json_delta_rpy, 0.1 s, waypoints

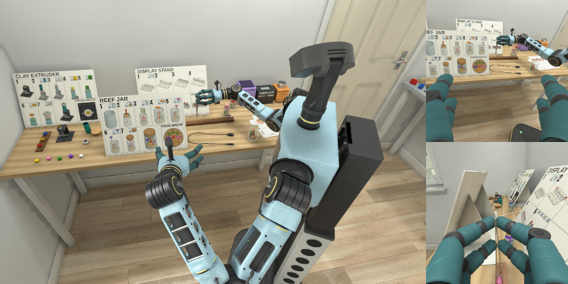R 591 -434 1020, 86 51 -8, 50 -86 -6, 0, tips 18 -8 131, 19 6 130, -19 8 131, -19 -8 131. L 411 176 1218, 26 -89 -38, -94 -32 10, 112, tips 19 66 131, 19 -66 131, -19 -66 131, -19 66 131. Base. Camera 149 661 1771, 22 -70 -68, -95 -32 3

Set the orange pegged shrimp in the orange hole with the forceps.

{"right": {"position": {"x": -9.7, "y": 1.2, "z": 31.2}, "rotation": {"roll": -0.4, "pitch": -0.5, "yaw": 0.4}, "thumb": {"thumb_x": 0.0, "thumb_y": 7.5, "thumb_z": -3.5}, "index": {"index_x": 0.0, "index_y": -11.3, "index_z": -5.6}, "middle": {"middle_x": 0.0, "middle_y": -12.2, "middle_z": -6.0}, "ring": {"ring_x": 0.0, "ring_y": 12.4, "ring_z": -6.0}}, "left": {"position": {"x": -0.3, "y": 0.1, "z": 0.0}, "rotation": {"roll": 0.0, "pitch": -0.1, "yaw": 0.0}}, "base": {"forward": -0.4, "left": -0.3, "turn_left": 0.0}}
